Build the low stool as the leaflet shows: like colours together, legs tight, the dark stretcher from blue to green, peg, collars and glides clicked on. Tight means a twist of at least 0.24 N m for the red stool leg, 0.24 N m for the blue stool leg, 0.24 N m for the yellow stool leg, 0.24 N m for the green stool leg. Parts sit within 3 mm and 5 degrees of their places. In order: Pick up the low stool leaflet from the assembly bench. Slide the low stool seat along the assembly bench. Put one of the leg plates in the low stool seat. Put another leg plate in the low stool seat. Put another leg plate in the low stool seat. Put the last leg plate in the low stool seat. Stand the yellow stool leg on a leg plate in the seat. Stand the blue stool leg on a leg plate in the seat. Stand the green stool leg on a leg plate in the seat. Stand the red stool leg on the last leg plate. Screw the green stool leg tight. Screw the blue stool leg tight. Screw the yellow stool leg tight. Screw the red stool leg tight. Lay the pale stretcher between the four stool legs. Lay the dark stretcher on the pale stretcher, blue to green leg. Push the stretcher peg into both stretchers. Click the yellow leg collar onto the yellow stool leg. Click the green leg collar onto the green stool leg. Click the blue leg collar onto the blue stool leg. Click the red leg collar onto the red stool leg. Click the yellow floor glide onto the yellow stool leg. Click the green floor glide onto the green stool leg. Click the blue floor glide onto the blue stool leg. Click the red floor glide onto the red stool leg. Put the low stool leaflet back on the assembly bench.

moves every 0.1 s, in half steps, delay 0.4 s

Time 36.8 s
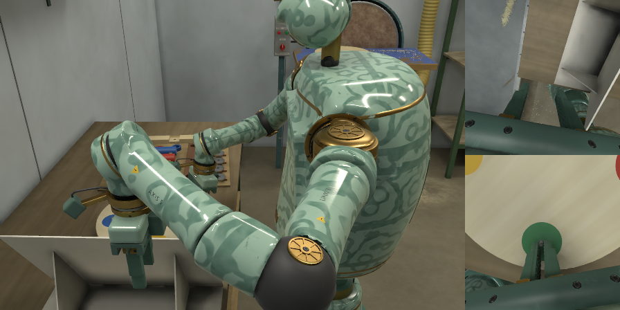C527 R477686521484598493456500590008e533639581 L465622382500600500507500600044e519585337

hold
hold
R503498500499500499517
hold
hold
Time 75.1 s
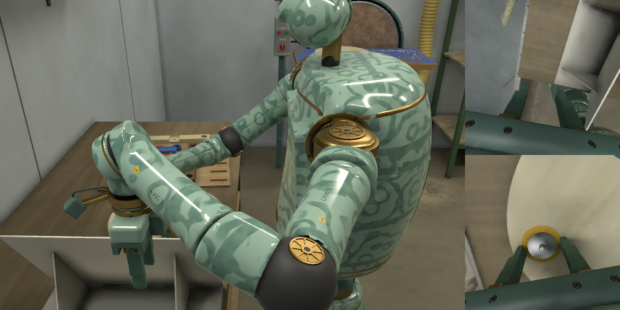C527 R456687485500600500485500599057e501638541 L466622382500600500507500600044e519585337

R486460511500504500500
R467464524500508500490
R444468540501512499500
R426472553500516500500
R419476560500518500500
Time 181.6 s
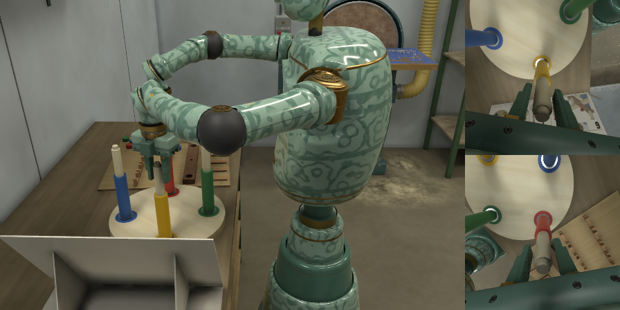C527 R450639550500600500404500527035e486582613 L455639489500600500594500465035e498581431

R501500499500394503500 L500498500500394500500
R501500499500392500500 L501498499500392500500
R500500500501394501500 L500498500499394501500
R500500500501396501500 L500498500499396501500
R503500500500392500500 L500498500501392501500
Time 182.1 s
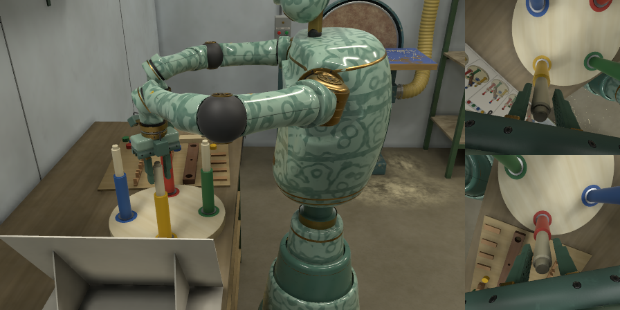C527 R450639550500600500420500440035e486590613 L455639489500600501585500553035e498574432

R503500500500394500500 L501498499501394501500e501468510
R501500501500394503500 L503500500500394500500
R501500501500394503500 L501498501499392501500
R501500499500394500500 L500500500499394501500
R501500499500394500500 L501498499501394501500
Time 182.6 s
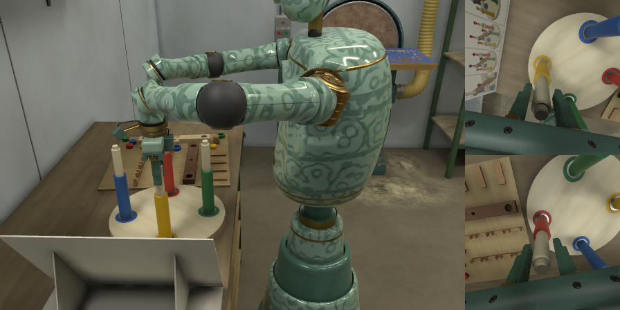C527 R450639550500600500520500402035e487598611 L455639489499600500489500599035e498568433

R500500500500394500500e507532485 L501498499501394501500
R501500501501402501500 L501498499500402503500
R503500500501440501500 L500498500499440501500
R500498500500478500500 L501498501500480500500
hold
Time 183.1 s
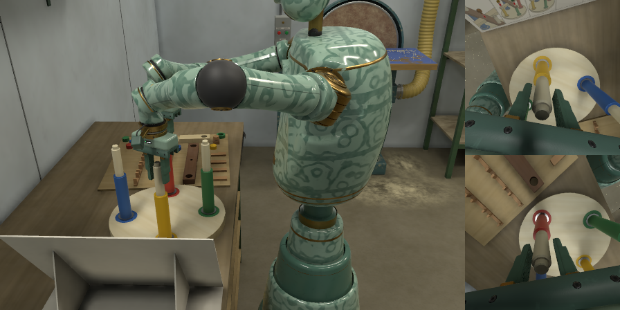C527 R450640550500600500594500465035e488605608 L455639489500600500409500542035e498560437

R501500499
hold
hold
R501498501500546500481 L501500501500546500481
R501498501500592500500 L501500501499590499500
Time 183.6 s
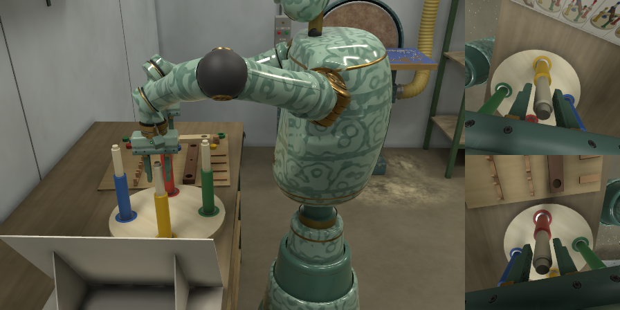C527 R450639550500600500599500513035e489609606 L455639489499600500400499496035e499556439

R500498500500606500500e494474514 L501500499499604499500
R501498499500606500500 L501500499500608497500
R503498500500606500500 L501500501500608497500
R503498500500608500490 L501500501499608499500
R501498499500606497500 L501500501499606499490
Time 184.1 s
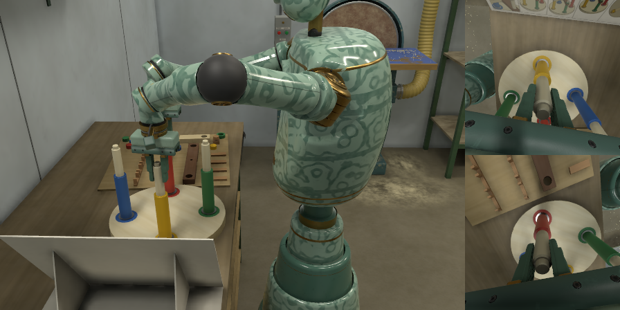C527 R450640550500600500599500489023e489606608 L455639489499600500402499520023e499559437

R501498499500606497500 L501500501499606499500
R504498499499606499500 L501500501497606497500
R503498497499606499500e499476507 L501500501497606497500
R503498497499606499500 L501500501497606497500
R504498496499606499500 L501500501497606497500
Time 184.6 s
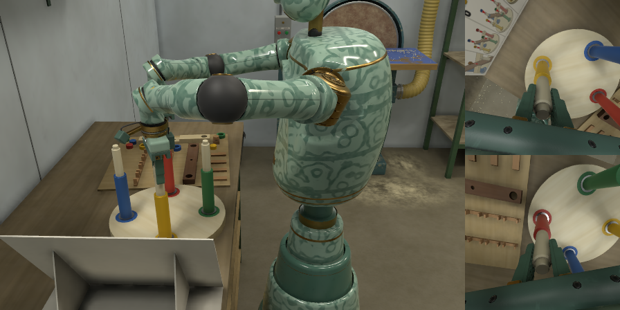C527 R450640550499600500533500406023e487598611 L455639489499600500475500597023e499567434

R503496494497606497500 L500500503497608497500
R503496494497606497500 L501500504496606499500
R503496494499606499500 L501500504497606500500
R503496494497606500500 L501500504499608499500
R500496494497606500500 L501500504499606499500e496510504
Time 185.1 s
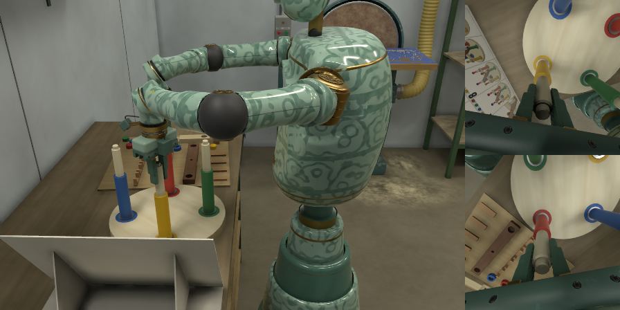C527 R450640550499600501445500417023e486590613 L455639489499600501562500579023e499574431

R500496494497606500500 L503500506499606499500
R500496494499608499500 L503500506499608499500
R500496494499606499500 L503500506499608499500
R500496494499606499500 L504500504499608499500
R500496494499606499500 L504500504500608497500
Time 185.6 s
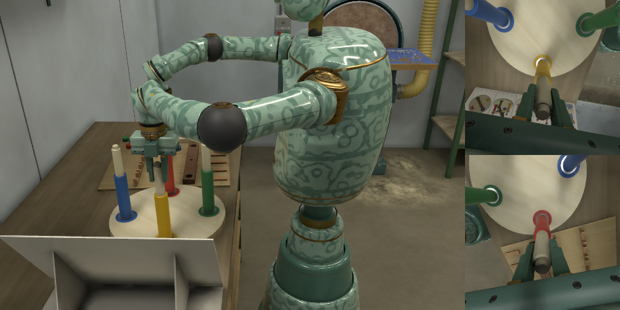C527 R450640551500600500400500503023e487582613 L454639488499600500599501489023e498580431

R500496494497608500500 L504500504500608497500
R499496496497606500500 L504500504497606497500
R499494496497608500500 L504500504497608497500
R499494496497606500500 L504500504497608497500
R499494496497606500500 L504500504497608497500
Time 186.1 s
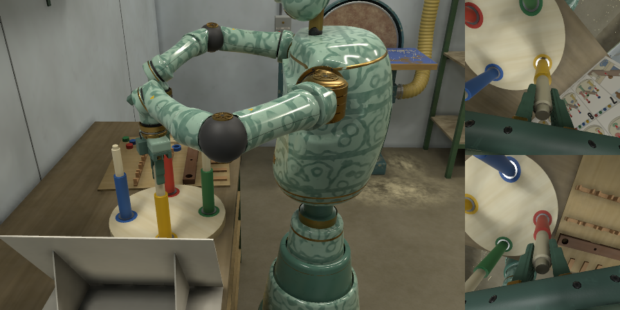C527 R450640550500600500459500591023e487573612 L454639488498600500533501406023e498585431

R499494496497590500512 L504500504497590497512
R499494496497518500500 L503500503499516499500
R501498499499436501500 L504500501497438500500
R501500501499398501500 L501498501499400501500
R501500501500392500500 L500498500500392500500
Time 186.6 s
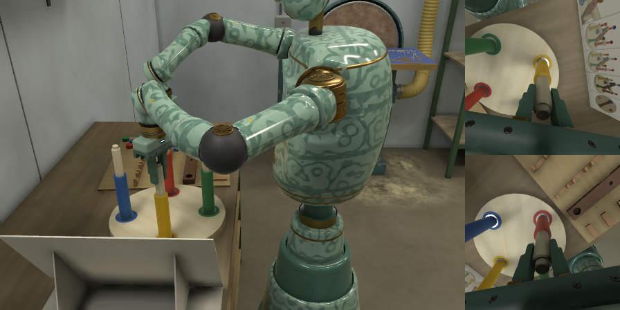C527 R450640550500600501556500583023e489565609 L454639489499600501437500422023e498591431

R501500501501394501500 L501498499500392500500
R503500500501394501500 L501498499499394501500
R503500500501394501500 L500498500500394503500
R500500500500394500500 L501500501501394501500
R500500500500394500500 L503500500500394500500
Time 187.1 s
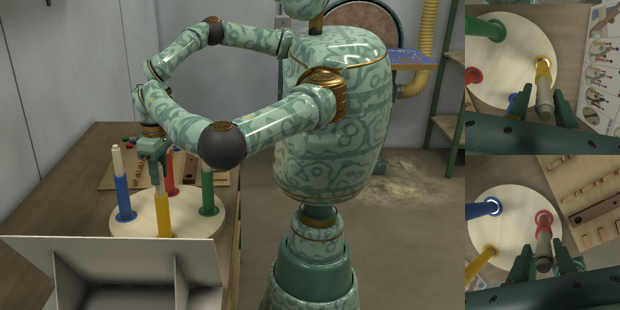C527 R450640550500600499513501599035e488570611 L455639489499600500479500402035e498589431

R501500501501394501500 L501498499500394500500
R501500501500394503500 L500498500501394501500
R503500500501394501500 L500498500500394503500e499470504
R501500499501392501500e499524499 L500498500499392501500
R500500500500392500500 L500498500500392500500
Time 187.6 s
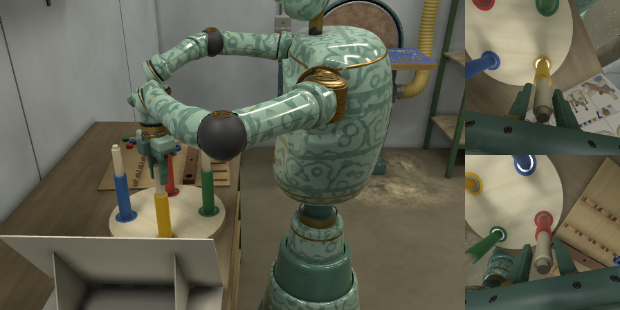C527 R450640550500600499422501563035e487579613 L455639489499600500572500431035e498583431

R500500500500394500500 L500498500501394501500
R503500500501396501500 L503498500501396501500
R503500500500394503500 L503500500500394500500
R500500500499394501500 L503500500500394500500
R500500500500396500500 L500498500500396503500
